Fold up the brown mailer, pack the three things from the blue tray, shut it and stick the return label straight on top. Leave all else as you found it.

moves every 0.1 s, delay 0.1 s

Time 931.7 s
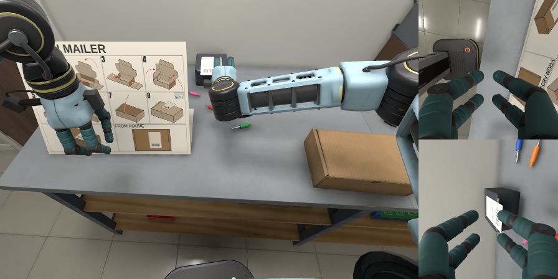C553 R510592382502534594500594466024t519480631i519520631m481520631r481480631e579548310 L444583309501600493487507599011t519514631i519487631m481486631r481513631e385535264 E493553

R480529524t500504499i500495499m500494499r500505499e466509509
R481529528t500503500i500497500m500496500r500503500e465511506
R486526531t500504499i500495499m500494499r500506499e468514504
R490522532t500503500i500498500m500498500r500502500e471515502
R495514527t500503499i500496499m500495499r500505499e477511501
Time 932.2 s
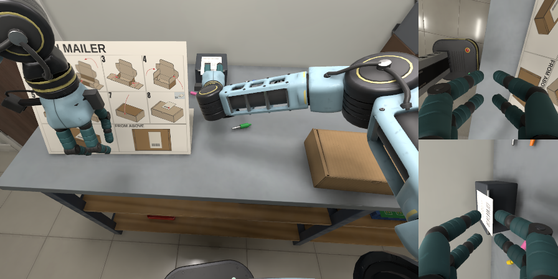C553 R503604395502534594500594466014t519485631i519515630m481515631r481485631e564554313 L444583309501600493487507599011t519514631i519487631m481486631r481513631e385535264 E493553

R499507519t500499500i500501500m500501500r500499500
R501502513t500503499i500495498m500495498r500505498
R501500510t500498501i500502501m500501501r500499501
Rt500502500i500497499m500496499r500504499
Rt500504499i500493498m500492498r500508498
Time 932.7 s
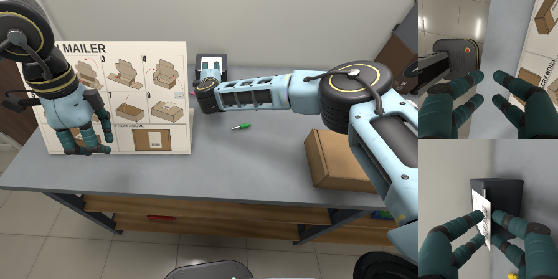C553 R502607403502534594500594466010t519486630i519513630m481512630r481488630e559556313 L444583309501600493487507599011t519514631i519487631m481486631r481513631e385535264 E493553

Rt500500501i500501501m500502501r500498501
Rt500503501i500499502m500498502r500502502
Rt500502501i500500502m500499502r500496502
R501499500t500505500i500497501m500497501
Rt500505500i500495500m500495500
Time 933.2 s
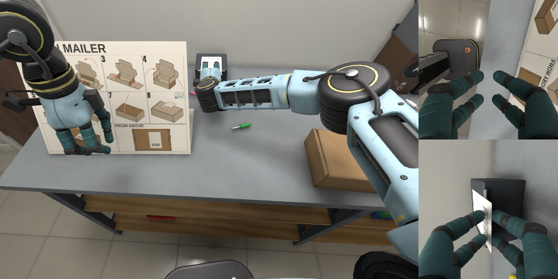C553 R502607403502534594500594466006t519489631i519511631m481509631r481490631e559556313 L444583309501600493487507599011t519514631i519487631m481486631r481513631e385535264 E493553

Rt500505500i500495500
Rt500501500i500499500m500498500r500502500
R501499498t500504498i500494497m500494497r500508497
R501494496t500508495i500488493m500488493r500514494
R500488492t500510494i500484491m500484491r500516492
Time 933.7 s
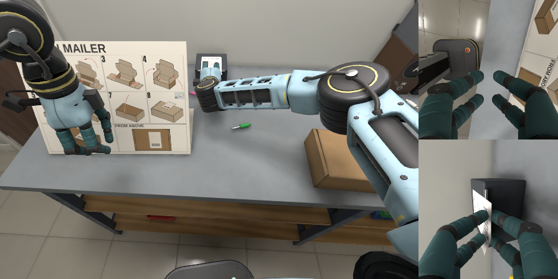C553 R502607403502534594500594466000t519493631i519507631m481505631r481491631e559556313 L444583309501600493487507599011t519514631i519487631m481486631r481513631e385535264 E493553

R500483486i500486493r500513494
R502480481m500487493
R509476474t500509496
R516472467500499500500
R519471458e536478494
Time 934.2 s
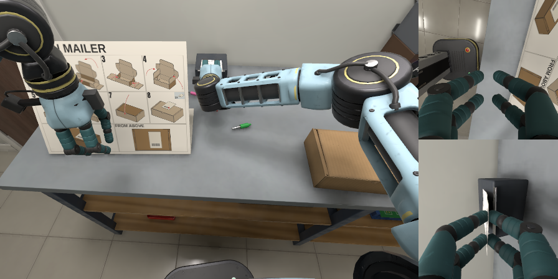C553 R502600397502534594500594466000t519494630i519506630m481504630r481492630e564552313 L444583309501600493487507599011t519514631i519487631m481486631r481513631e385535264 E493553

R518474452500498500500e534480492
R513479447500497500500e530482491
R509484445500496500500e525487491
R506487443500496500500e520491492
R505489442500496500500e519491492
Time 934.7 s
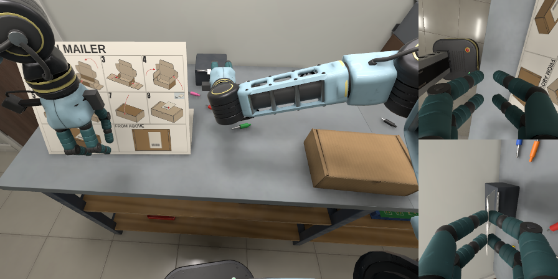C553 R509589374497534594501594466000t519494630i519506630m481504630r481492630e582542309 L444583309501600493487507599011t519514631i519487631m481486631r481513631e385535264 E493553

R505489441500496500500
R505489441500496500500
R504489440500496500500
R504490444500496500500e505494497
R503493461500497500500
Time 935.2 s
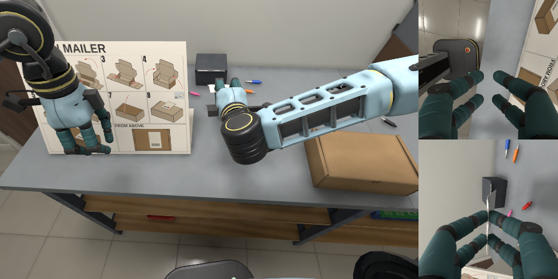C553 R511584347490534593504594466000t519494630i519506630m481504630r481492630e588540306 L444583309501600493487507599011t519514631i519487631m481486631r481513631e385535264 E493553

hold
R501499494
hold
hold
hold
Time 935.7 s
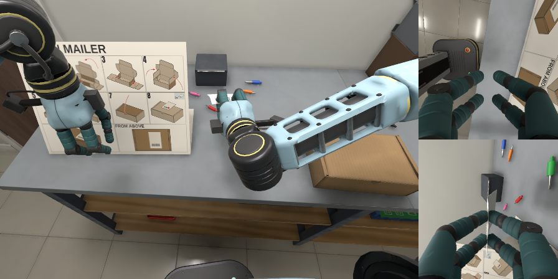C553 R511583340488534593504594466000t519494630i519506630m481504630r481492630e588539306 L444583310501600493487507599011t519514631i519487631m481486631r481513631e385535264 E493553

B498495498
B494486495
B490476491
B487467488
B484459484
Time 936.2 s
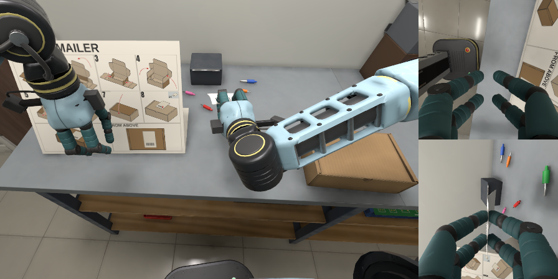C553 R512583340488534593505594466000t519494630i519506630m481504630r481492630e592539305 L445583309501600493487507599011t519514631i519487631m481486631r481513631e389535264 E493553

B480452482
B477446480
B476441478
B475439476
B474438476
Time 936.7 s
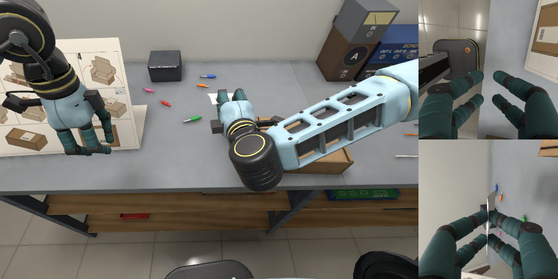C553 R512583340488534593504594466000t519494630i519506630m481504630r481492630e593539304 L444583309501600493487507599011t519514631i519487631m481486631r481513631e390535265 E493553

B474438477
B475440478
B477444479
B479449480
B482456483
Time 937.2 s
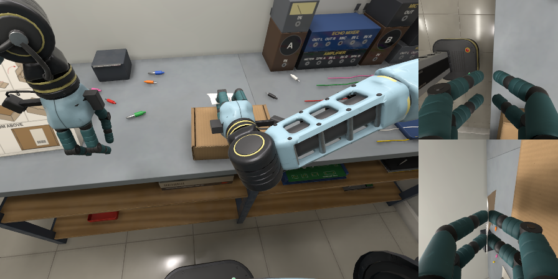C553 R511583340488534593504594466000t519494630i519506630m481504630r481492630e590539305 L444583310501600493487507599011t519514631i519487631m481486631r481513631e388535265 E493553

B485464486
B488472490
B492482493
B497492497
hold
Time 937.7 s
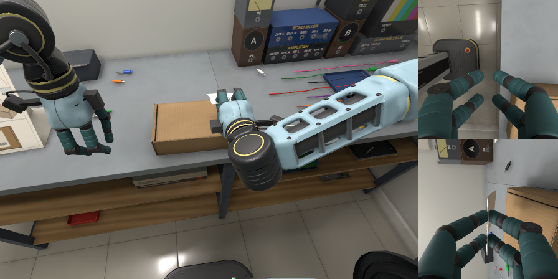C553 R511583341488534593504594466000t519494630i519506630m481504630r481492630e586539306 L443583310500600493487507599011t519514631i519487631m481486631r481513631e384535265 E493553

hold
hold
hold
hold
hold
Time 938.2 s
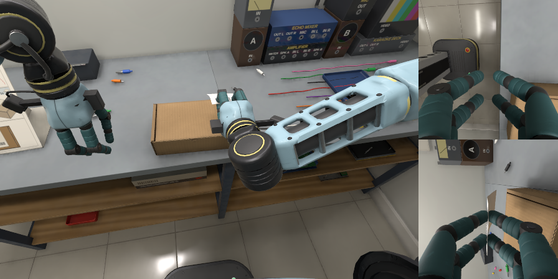C553 R511583340488534593504594466000t519494630i519506630m481504630r481492630e588539306 L444583309501600493487507599011t519514631i519487631m481486631r481513631e385535264 E493553

hold
R482505503 L510500518t500497500i500503500m500503500r500497500
R465510505e454494515 L521500536499500500500t500497499i500505498m500505498r500495498
R453514508e438486516 L529501550t500491496i500515493m500515493r500485493
R453515509500500500500e441491512 L531502554t500498500i500504499m500504499r500496499
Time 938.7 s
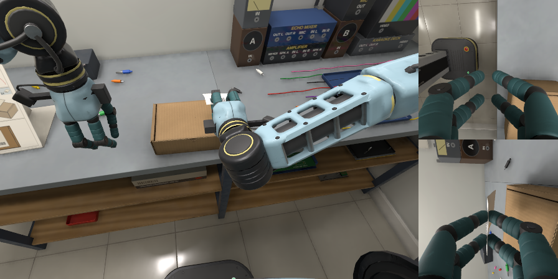C553 R504586342488534593504594466000t519494630i519506630m481504630r481492630e575537310 L448583318501600492487508599006t519511630i519489630m481489630r481511630e392533274 E493553

R468517507e459501507 L531501553500500500500t500493498i500511496m500511496r500489496
R484518505 L532501551t500503501i500496502m500497502r500503502
R497517502499500500500 L533500552t500496498i500507497m500507497r500493497
R501515500497500500500 L533501552501500499500t500501501i500497502m500498501r500502501
R501512498492500500500 L533502551t500497500i500503500m500504499r500496499
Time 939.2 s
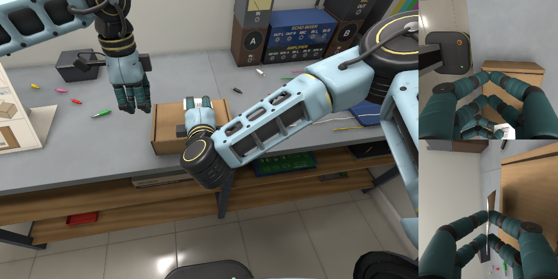C553 R493594345489535593504594466000t519494630i519506630m481504630r481492630e564539312 L462584341501599490487510599000t519508629i519495628m481493629r481506629e415534290 E493553

R500510496488499499500 L533504548501500500500i500502500m500503499r500497499
R501508496484500498500 L536508540t500501501i500496502m500497502r500503502
R501508496482500498500 L540513531
R501507497482500498500 L542521519502500500500
R500507497483499499500 L541528508503500500500e578525493
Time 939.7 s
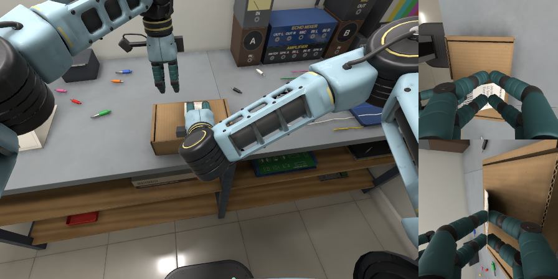C553 R493598343490551585506586449000t519494630i519506630m481504630r481492630e567540312 L476586359501599488488512599001t519509631i519492631m481491631r481508630e442538296 E493553

R499504498488499499500 L536536501504500500500i500499500e544522495
L530539497505500501500e509519499
L518536495504500500500e490515504
R499500499 L508528496e488511503
R499501499499500500500 L501521497
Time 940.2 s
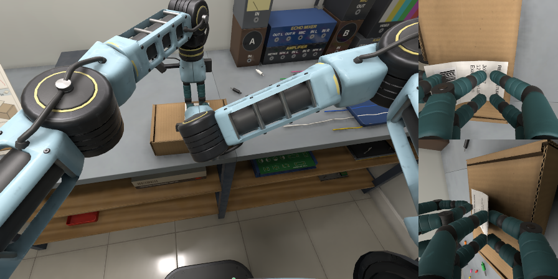C553 R493601343490564576508576436000t519494630i519506630m481504630r481492630e569540311 L491604361501600492488508599003t519509631i519490631m481490631r481510631e457549296 E493553

R500500500497500500500t500508497i500490495m500490495r500509496 L500516498501500500500
Rt500503499i500496498m500496498r500504499 L500513497t500502501
R500500500498500499500t500499500i500501500m500501500r500499500
Rt500497500i500503500m500503500r500497500 Lt500504502r500503502
R501500501t500495500i500505500m500504500r500495500 Lt500505502
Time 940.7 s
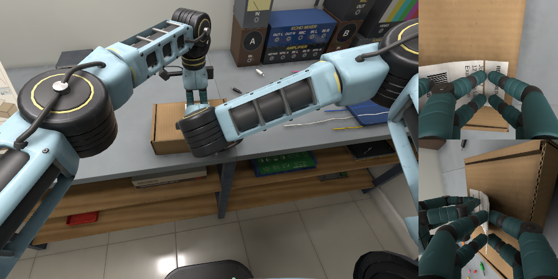C553 R493601344491567574508574434000t519493631i519506630m481506631r481491631e570540312 L491606362501600495487506599001t519507630i519490631m481490631r481508630e456549297 E493553

Ri500505500 Lt500505503r500504502
Rr500498500 Lt500506503
Rr500501500 Lr500504503
Ri500502500 Lt499507503r500505503
hold
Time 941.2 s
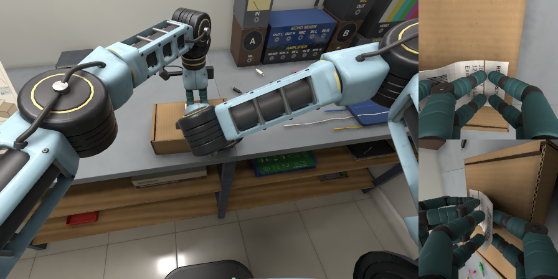C553 R493601344491567574509574434006t519488631i519511630m481509631r481487630e570540312 L491606362501600495487505599001t519507630i519490631m481490631r481508630e456549297 E493553

Lt499508504r500505504
R500500499 Lr500506504
R500500497 Lt499509504
R501501494e499498500
R501502491e498497500 Lt499510504r500507504
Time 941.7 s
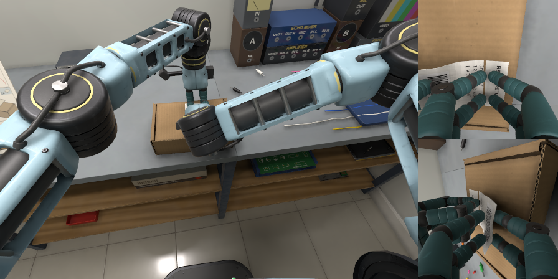C553 R493601344491567574508574434008t519488631i519513630m481509631r481489630e570540312 L491606362501600495487505599001t519507630i519490631m481490631r481508630e456549297 E493553

R502502487 Lt499511504
R502502484i500499499 Lr500508504
R502500481i500498499 Lt499513505r500510505
R502499480 Lt500514505r500512505
R502498483 Lt500514505m500501500
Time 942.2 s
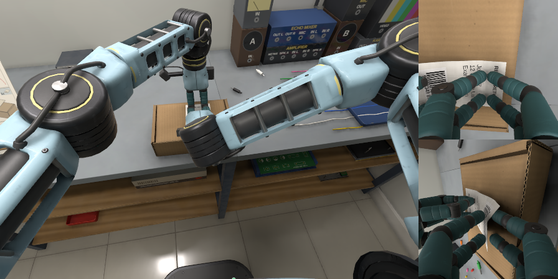C553 R494602339490566574509575434007t519488631i519511631m481509631r481489630e569540312 L491606362501600494487506599000t518507630i519490631m481489631r481505630e456549297 E493553

Lt500516505r500515505
Ri500500498 Lr500515505
Lt500516505r500516505
Rt500499500i500502500m500504500r500499500 Lt501515505r500516505
R499501502t500498500i500502501r500498500 Lt501515504r500516504
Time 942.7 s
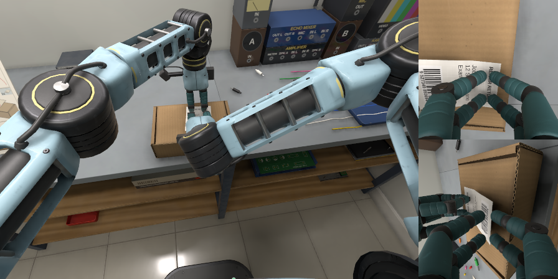C553 R494602336491567574509575434006t519488631i519511630m481509631r481489630e569540313 L491606362500600494487506599003t518509631i519490631m481490631r481507631e456549298 E493553

Ri500502501
R499501502i500502501m500502500 Lr500516504
R499502504r500499501 Lt501515505
R499503505 Lr500516505
Rm500501500 Lr500516505
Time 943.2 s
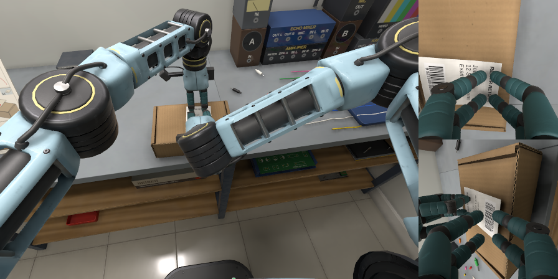C553 R494602336491567574508575434011t519486631i519513631m481513631r481487631e568540313 L491606362500600494488506599004t518510631i519490631m481490631r481509630e456549298 E493553

Lr500516505
Lr500517505
hold
hold
R518491495492501499500t500487500i500513500m500512500r500487499 L499499497500494500500t501528503i500488500m500488500r500531502
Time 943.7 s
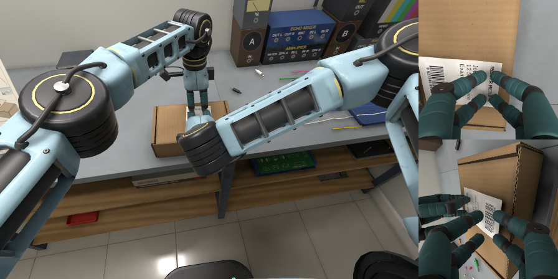C553 R494602337491567574508575434011t519486631i519514631m481514631r481486631e568540313 L491606362500600494488506599004t518510631i519490631m481490631r481509631e456549298 E493553

R539482490485501498500t500475500i500525500m500524500r500475499 L501488490501488500500t501532502i500487500m500487500r500534501
R554475490478500498500t500473500i500528500m500527500r500472499e567483474 L502486481502480500500t501530500
R559472493475500497500t500481500r500480500 L504488471503475500500t500510498r500507499
R560470498472500497500r500489500 L503491463503472501500t499489498r500489499
R560470506469500496500m500505500 L502496464503472501500t499483499r500484499
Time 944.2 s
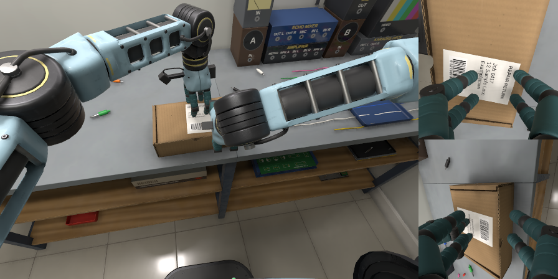C553 R513594332494584554510554416065t519459631i519540631m481540631r481460631e594535300 L493602354500600498463502593047t519541632i519478631m481478631r481539632e440541297 E493553

R560472512468500496500 L501506476501481500500t499485499r500486499
R556474514469499497500 L500516489500490500500t500492499
R538482509478499498500 L499518497
R519490503 L499515498
R505497499 L499508498
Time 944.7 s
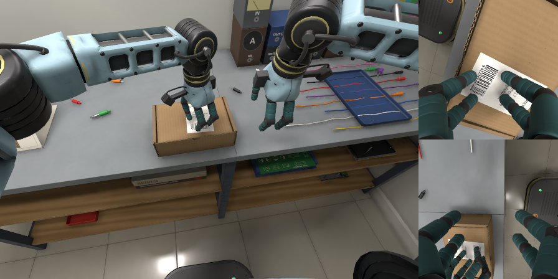C553 R536584336497599514513515402070t519457631i519543631m481543631r481457631e605536292 L493606347500600500444499583030t519523631i519477631m481477631r481523631e435541297 E493553

hold
hold
hold
hold
hold
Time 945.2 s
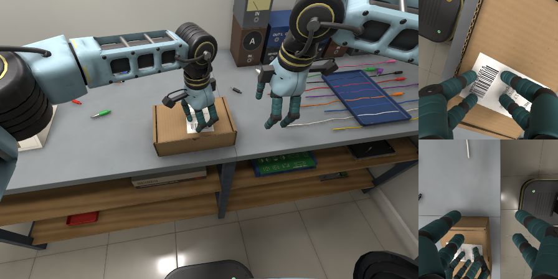C553 R537583336498599513513514402070t519457631i519543631m481543631r481457631e605536293 L493606347500600502444499583030t519523631i519477631m481477631r481523631e435541297 E493553

hold
R499499499 Lt500499501
R499499498
R499498497 Lm500499500r500499501
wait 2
Lm500501500
Lm500501500
Lt500501500i500499500m500499500r500500501
L495495495499502499500t500514500i500487500m500487500r500514501
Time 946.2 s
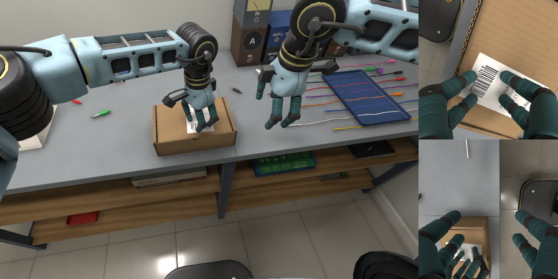C553 R537583336498599513513514402070t519457631i519543631m481543631r481457631e605536293 L493606347499600502444498583029t519523631i519477631m481477631r481523631e436541297 E493553

L488477492499506499500t500525499i500480500m500480500r500525500
L476465487500509500500t500523499r500528499
R499499498 L465463482501511501500t500510500r500513499
L454470477502512501500t500501500r500502499
L445477475503513501500t500497500r500496500
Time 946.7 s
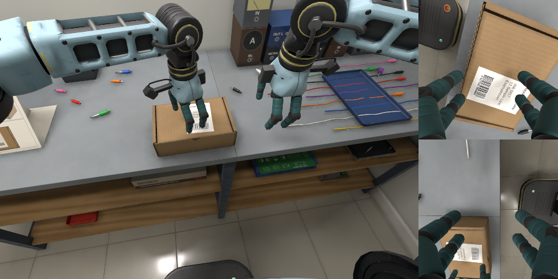C553 R537583335498599513513514402070t519457631i519543631m481543631r481457631e605536292 L482595341499600503455497589071t519545631i519458631m481458631r481546631e422534293 E493553

L440482474503513502500
L438484473503513502500
L439484473503513502500
L439484473503513502500
L438484473503513502500
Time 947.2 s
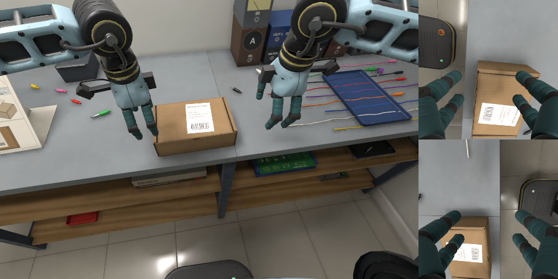C553 R537583335498599513513513402070t519457631i519543631m481543631r481457631e606536292 L456587330499599510474490596069t519543631i519458631m481457631r481543631e396532277 E493553

L438484473503513502500
L452488478502510502500
L473493487
L490497494500502502500
hold
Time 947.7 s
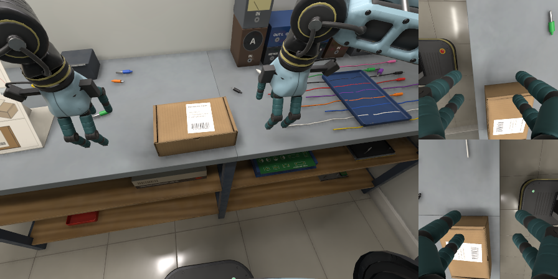C553 R537583336498599513513514402070t519457631i519543631m481543631r481457631e606536293 L439583322499599514487486598069t519543631i519458631m481457631r481543631e384535263 E493553

hold
hold
L500500499
hold
hold
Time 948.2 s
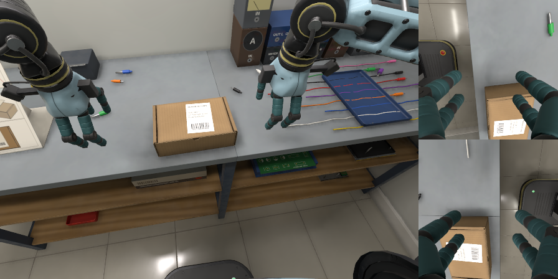C553 R537583335498599513513514402070t519457631i519543631m481543631r481457631e606536293 L438583322498599514487486598069t519543631i519458631m481457631r481543631e384535262 E493553

hold
hold
hold
hold
hold
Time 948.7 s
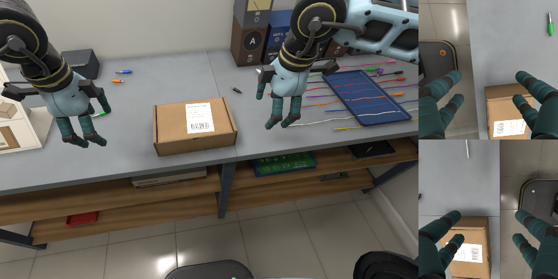C553 R537583335498599513513513402070t519457631i519543631m481543631r481457631e606536293 L438583322498599514487486598069t519543631i519458631m481457631r481543631e384535262 E493553

hold
hold
hold
hold
hold
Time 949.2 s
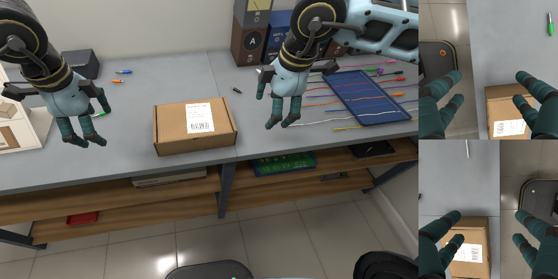C553 R537583335498599513513513402070t519457631i519543631m481543631r481457631e606536293 L438583322498599514487486598069t519543631i519458631m481457631r481543631e384535262 E493553

done
